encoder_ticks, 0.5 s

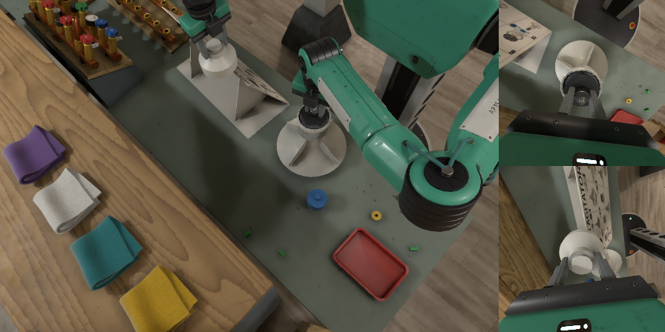R joints 112 68 -99 125 -76 94 -28, 446 -312 362, -1 1 -100, -100 8 1, 51. L joints 97 9 -101 122 -89 78 130, 349 -49 238, -1 0 -100, -30 95 0, 28. Torso joints 660. Camera 757 266 1076, -19 -35 -92, -72 68 -11
3320,2817,921,3474,1179,3120,1730,51,3154,2152,896,3439,1034,2931,3527,28,660

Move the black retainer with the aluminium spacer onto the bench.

3320,2817,921,3474,1179,3121,1730,41,3168,2154,915,3441,1058,2943,3525,0,660
